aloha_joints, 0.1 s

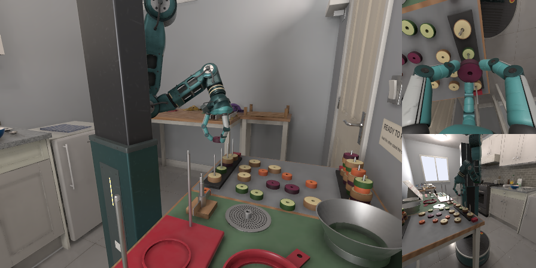R joints 44 -17 140 -39 -105 -123, 173 -180 1019, 1 0 -100, 46 89 1, 39, tips 0 -26 152, 25 14 152, -25 15 152. Torso joints 840. Base. Camera -469 -625 1231, 75 62 -25, 64 -77 -2
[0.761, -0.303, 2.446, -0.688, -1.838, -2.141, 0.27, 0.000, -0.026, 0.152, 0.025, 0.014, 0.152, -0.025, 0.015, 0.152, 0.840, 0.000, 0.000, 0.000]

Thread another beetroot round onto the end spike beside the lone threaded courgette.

[0.991, -0.336, 2.439, -0.645, -1.750, -2.200, 0.17, 0.000, -0.004, 0.142, -0.003, 0.001, 0.137, 0.003, -0.002, 0.135, 0.840, 0.000, 0.000, 0.000]
